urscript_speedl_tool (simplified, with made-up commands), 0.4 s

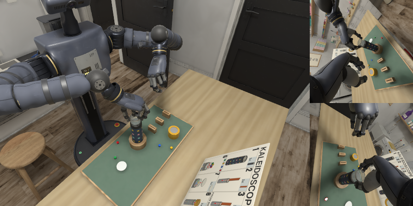R -73 539 462, 2 100 -10, 97 0 23, 36, tips 15 19 124, 24 71 125, 7 70 125, -10 41 58, -22 41 52. L 28 507 611, 33 93 -16, 44 0 90, 23, tips 15 -28 125, 23 -66 126, 7 -65 126, -10 -40 66, -21 -39 60. Camera 730, 1 70 71, 100 -1 0

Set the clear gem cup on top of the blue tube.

right: speedl(in_tool([0.002, 0.001, 0.017, 0.00, 0.00, 0.00]), a=5)
right: rq_move(198)
right: set_thumb([0.000, 0.000, 0.000])
right: set_index([0.000, 0.000, 0.000])
right: set_middle([0.000, 0.000, 0.000])
right: set_ring([0.000, 0.000, 0.000])
right: set_little([0.000, 0.000, 0.000])
left: speedl(in_tool([0.000, 0.000, 0.000, 0.00, 0.00, 0.00]), a=5)
left: rq_move(195)
left: set_thumb([0.000, 0.000, 0.000])
left: set_index([0.000, 0.000, 0.000])
left: set_middle([0.000, 0.000, 0.000])
left: set_ring([0.000, 0.000, 0.000])
left: set_little([0.000, 0.000, 0.000])
